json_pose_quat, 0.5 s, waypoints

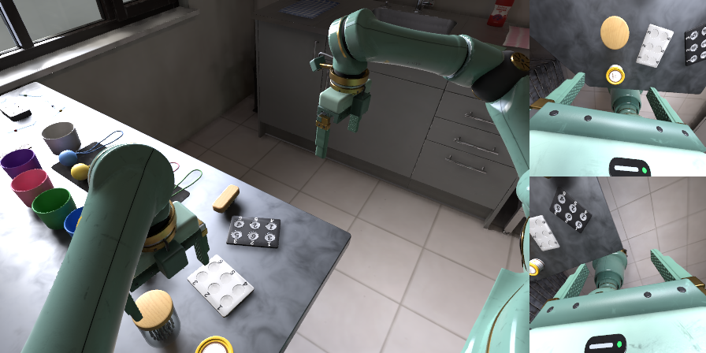R 527 -218 266, 0 0 -100, 0 -100 0, 110. L 528 214 238, 0 0 -100, 0 -100 0, 110. Camera 248 306 689, 50 -53 -68, -73 -68 -1
{"right": {"position": [0.527, -0.218, 0.266], "rotation": [0.000, 1.000, 0.000, 0.000], "gripper": 0.110}, "left": {"position": [0.528, 0.214, 0.238], "rotation": [0.000, -1.000, 0.000, 0.000], "gripper": 0.110}}

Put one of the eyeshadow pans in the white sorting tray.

{"right": {"position": [0.542, -0.197, 0.241], "rotation": [0.001, 0.999, -0.040, 0.012], "gripper": 0.082}, "left": {"position": [0.528, 0.227, 0.238]}}
